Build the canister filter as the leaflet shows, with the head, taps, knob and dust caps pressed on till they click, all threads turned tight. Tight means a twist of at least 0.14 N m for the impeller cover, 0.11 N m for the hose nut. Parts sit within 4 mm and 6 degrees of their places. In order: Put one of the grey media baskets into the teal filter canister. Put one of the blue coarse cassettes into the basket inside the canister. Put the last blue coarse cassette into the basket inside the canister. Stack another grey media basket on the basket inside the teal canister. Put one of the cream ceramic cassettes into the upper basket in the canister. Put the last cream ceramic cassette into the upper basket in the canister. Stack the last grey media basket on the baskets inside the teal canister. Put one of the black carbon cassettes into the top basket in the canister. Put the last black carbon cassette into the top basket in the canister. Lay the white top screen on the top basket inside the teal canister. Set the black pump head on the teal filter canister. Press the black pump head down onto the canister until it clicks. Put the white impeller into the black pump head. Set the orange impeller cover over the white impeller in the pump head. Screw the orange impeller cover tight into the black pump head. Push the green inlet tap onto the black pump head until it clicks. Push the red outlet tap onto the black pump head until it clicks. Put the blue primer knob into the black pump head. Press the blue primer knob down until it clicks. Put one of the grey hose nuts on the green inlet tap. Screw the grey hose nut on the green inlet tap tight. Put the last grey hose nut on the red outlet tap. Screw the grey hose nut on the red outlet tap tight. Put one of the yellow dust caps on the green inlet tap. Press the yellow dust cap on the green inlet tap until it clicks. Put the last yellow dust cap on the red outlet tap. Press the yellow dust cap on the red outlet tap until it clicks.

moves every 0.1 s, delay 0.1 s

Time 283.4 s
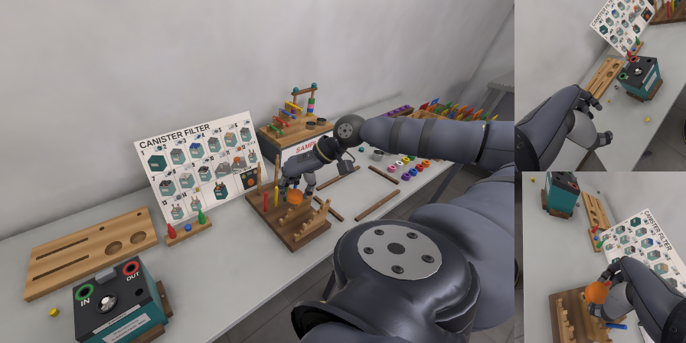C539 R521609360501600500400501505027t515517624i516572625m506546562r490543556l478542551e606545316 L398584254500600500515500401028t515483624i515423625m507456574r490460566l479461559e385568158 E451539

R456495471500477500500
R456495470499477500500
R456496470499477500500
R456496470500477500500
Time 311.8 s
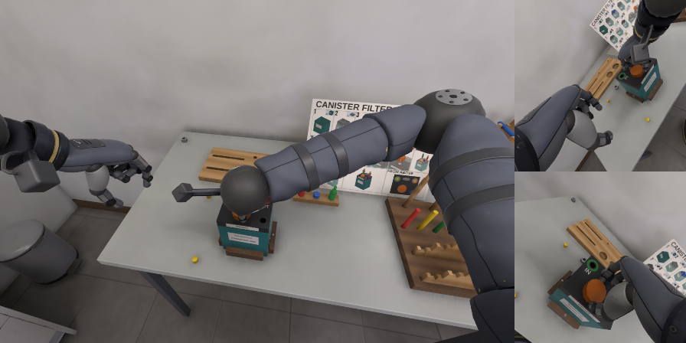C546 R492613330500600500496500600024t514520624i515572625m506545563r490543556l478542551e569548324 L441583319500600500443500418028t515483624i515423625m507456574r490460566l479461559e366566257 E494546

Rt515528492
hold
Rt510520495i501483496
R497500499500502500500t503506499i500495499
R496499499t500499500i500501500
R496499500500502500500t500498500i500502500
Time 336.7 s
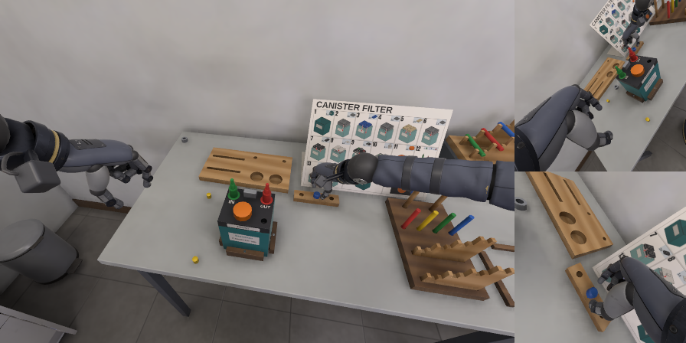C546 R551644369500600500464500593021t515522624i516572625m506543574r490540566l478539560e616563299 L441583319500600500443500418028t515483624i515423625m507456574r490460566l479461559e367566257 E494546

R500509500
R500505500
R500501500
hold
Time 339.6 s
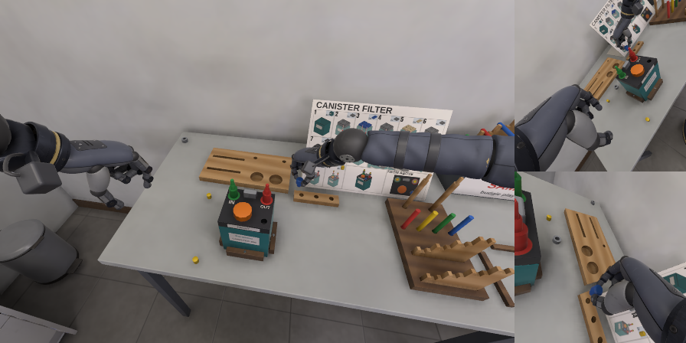C546 R528623364500600500438500578006t515533624i515565625m506544564r490541557l478541552e610554305 L441583319500600500443500418028t515483624i515423625m507456574r490460566l479461559e367566257 E494546

R456475489500483500500e478486517
R456475490500483500500e476489517
R456476490500482500500r500501499l500501499e475488516
R457475491500482500500
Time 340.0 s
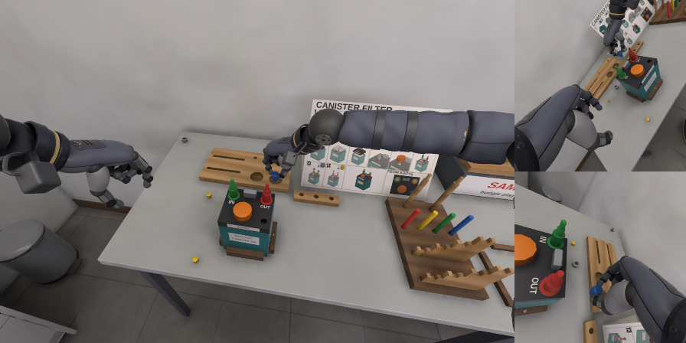C546 R509611360501600501419500559007t515533624i515565625m506545563r490542557l478542551e600548313 L441583319500600500443500418028t515483624i515423625m507456574r490460566l479461559e367566257 E494546

R457476490500483500500
R456475490500483501500
R457476490500483501500
R460478491500485500500
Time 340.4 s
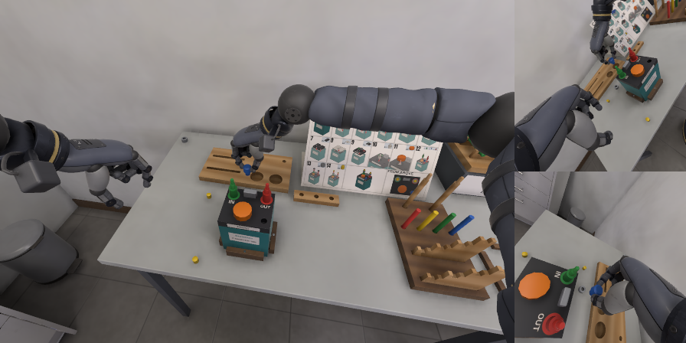C546 R490600356500600501407500536007t515533624i515565625m506545563r490542556l478542551e586545319 L441583319500600500443500418028t515483624i515423625m507456574r490460566l479461559e367566257 E494546

R464480492500486500500e469494510
R471483494500488501500
R479487495500492501500
R490494497500496500500
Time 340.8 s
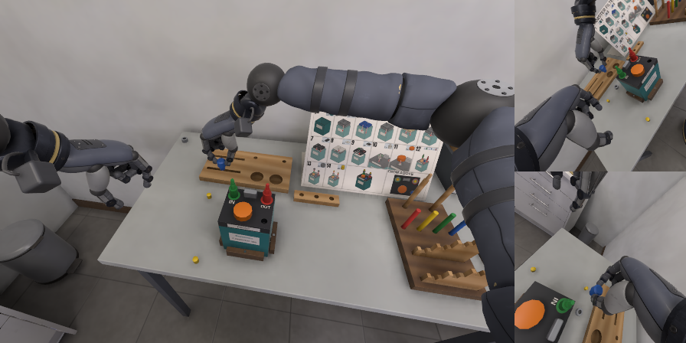C546 R477593353500600501402500519007t515533624i515565625m506545563r490542556l478542551e575543322 L442583319500600500443500418028t515483624i515423625m507456574r490460566l479461559e367566257 E494546

hold
hold
R500500500
B501500500
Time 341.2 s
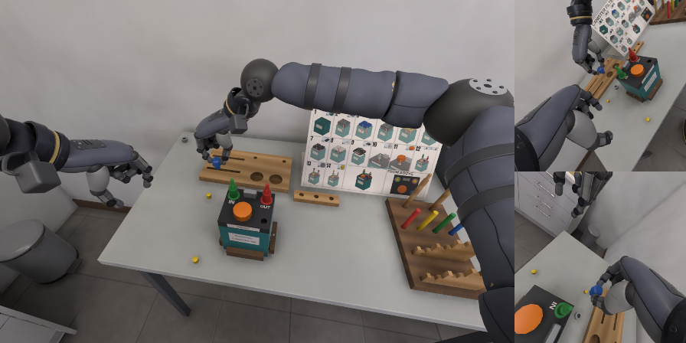C546 R476593352500600501402500518007t515533624i515565625m506545563r490542556l478542551e574543323 L441583319500600500443500418028t515483624i515423625m507456574r490460566l479461559e366566257 E494546

B509500500
B523500500
B538500500
B548500500
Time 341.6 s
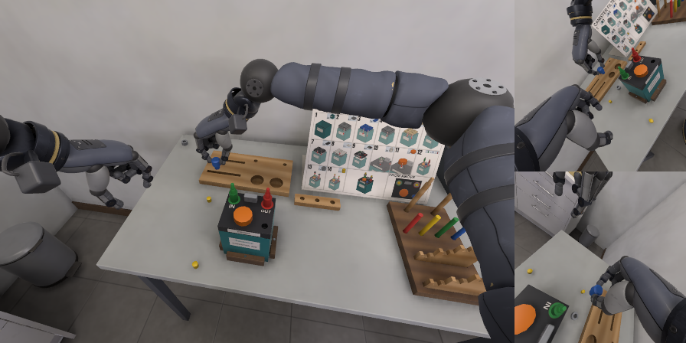C546 R475592353500600502402500518007t515533624i515565625m506545563r490542556l478542551e574544325 L441582319500600501443501418028t515483624i515423625m507456574r490460566l479461559e366566259 E494546

B554500500
R500501502499500500500 B554500500
B548500500
B536500500
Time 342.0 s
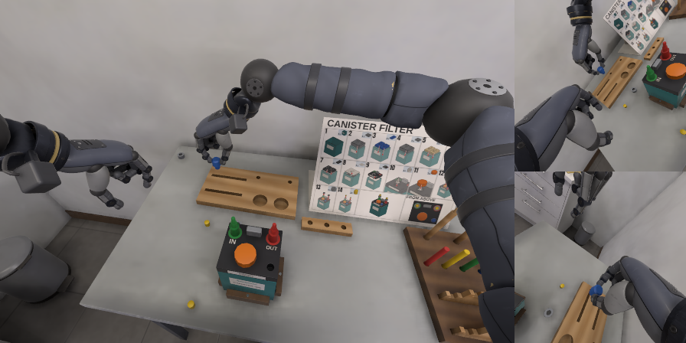C546 R476593352500600500402500518007t515533624i515565625m506545563r490542556l478542551e574543321 L441583319500600499443500418028t515483624i515423625m507456574r490460566l479461559e367566256 E494546

B522500500
B507500499
B500500495
B499500488
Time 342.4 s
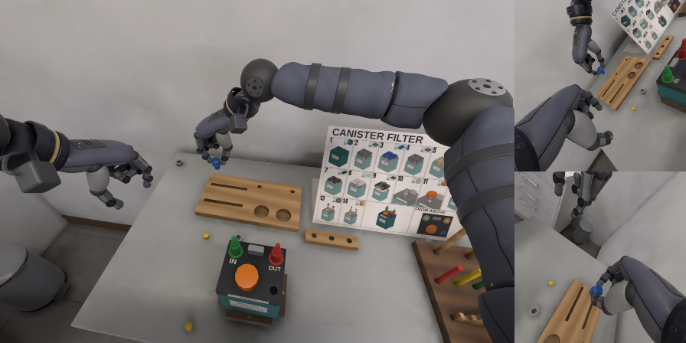C546 R476593352500600500402500518007t515533624i515565625m506545563r490542556l478542551e574544322 L441583319500600500443500418028t515483624i515423625m507456574r490460566l479461559e367566257 E494546

R501499499 B500500480
B500500472
R502502504 B500500465
L502500501 B500500459
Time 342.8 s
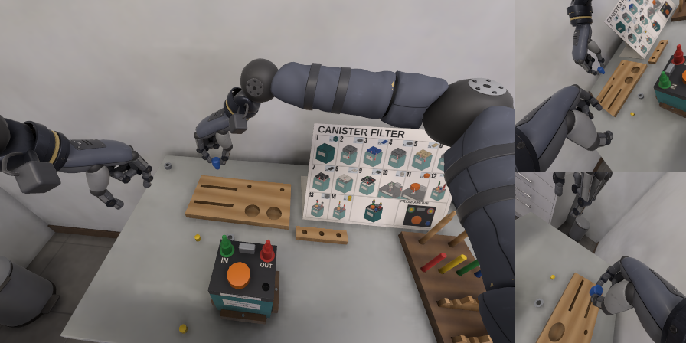C546 R476593352500600500402500518007t515533624i515565625m506545563r490542556l478542551e575543322 L442583319500600500443500418028t515483624i515423625m507456574r490460566l479461559e367566256 E494546

B500500453
B500500448
R501500500 B500500442
B500500437
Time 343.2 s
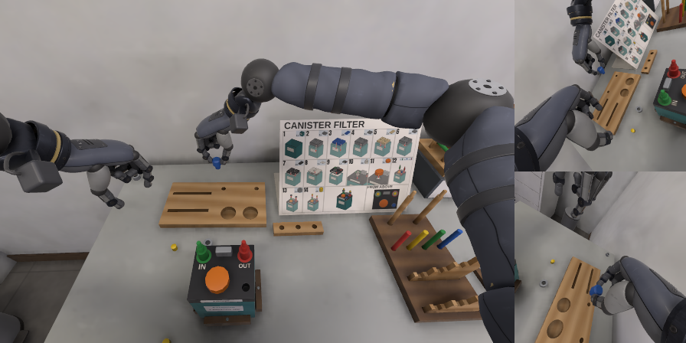C546 R476593353500600501402500518007t515533624i515565625m506545563r490542556l478542551e575544323 L442583319500600500443500418028t515483624i515423625m507456574r490460566l479461559e367566258 E494546

R501500500 B500500432
B500500428
B500500425
B500500422
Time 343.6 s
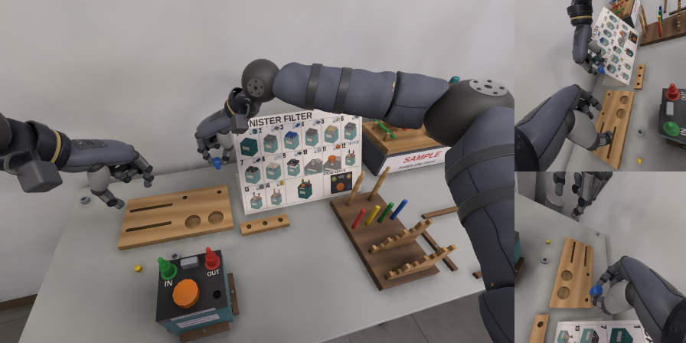C546 R476593352500600500402500518007t515533624i515565625m506545563r490542556l478542551e575544323 L442583319500600500443500418028t515483624i515423625m507456574r490460566l479461559e367566257 E494546

L501500500 B500500420
R501500500 B500500418
Rt502510497r499501500 B500500417
B500500416
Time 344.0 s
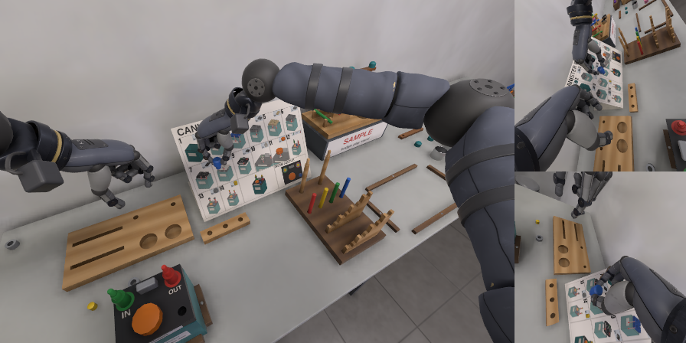C546 R476593352500600500402500518007t515533624i515564625m506545563r490542556l478542551e575544322 L442583319500600500443500418028t515483624i515423625m507456574r490460566l479461559e367566258 E494546

B500500417
B500500418
B500500420
B500500422
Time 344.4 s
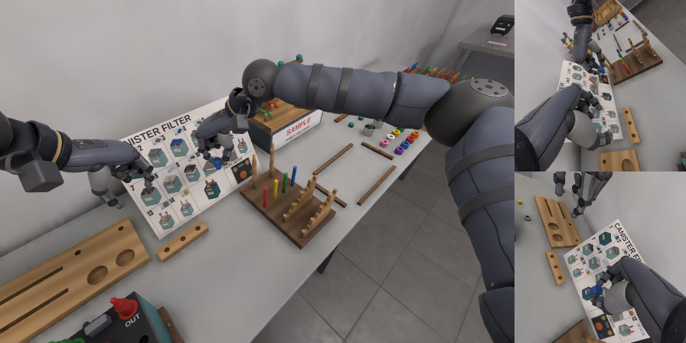C546 R476593352500600500402500518007t516533624i516564625m506545563r490543556l478542551e575544322 L442583319500600500443500418028t515483624i515423625m507456574r490460566l479461559e367566258 E494546

B500500425
B500500428
B500500432
B500500437
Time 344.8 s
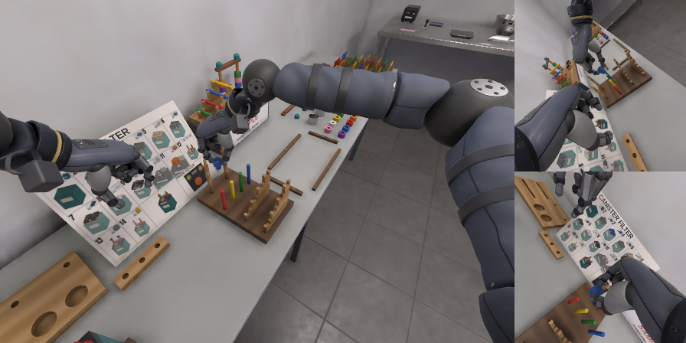C546 R476593352500600500402500518007t516533624i516564625m506545563r490543556l478542551e575544322 L442583319500600500443500418028t515483624i515423625m507456574r490460566l479461559e367566258 E494546

L499500499 B500500442
R499500500 B500500448
B500500454
R499499499 B500500460
